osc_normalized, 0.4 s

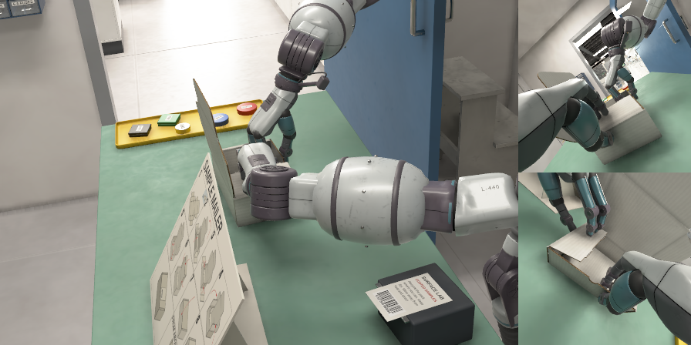R 591 -265 908, -16 -1 -99, 99 1 -16, 0, tips 24 51 151, 32 70 153, 6 69 153. L 694 -126 945, -4 -57 -82, 5 82 -57, 39, tips 21 -28 153, 30 -87 154, 6 -88 154. Base. Camera 1037 1037 1675, -25 -83 -50, -94 34 -9

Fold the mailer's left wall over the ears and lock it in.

[0.000, 0.000, 0.000, 0.000, 0.000, 0.000, 1.00, 0.000, 0.000, 0.000, 0.000, 0.000, 0.000, 0.000, 0.000, 0.000, 0.006, -0.023, -0.071, 0.326, -0.018, -0.006, 0.66, -0.002, -0.032, -0.006, -0.003, 0.020, -0.006, 0.000, 0.000, 0.000, 0.000, 0.000, 0.000]
